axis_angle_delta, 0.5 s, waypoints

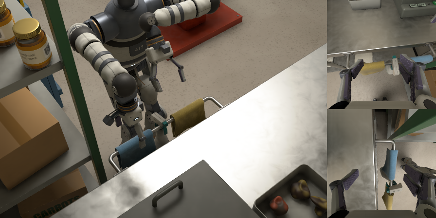R 510 -310 1016, 0 0 -100, -100 0 0, 110. L 421 -81 1037, 66 -9 -75, -13 -99 0, 90. Camera 1198 -656 2027, -53 37 -76, 60 80 -3

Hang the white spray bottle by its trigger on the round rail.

done
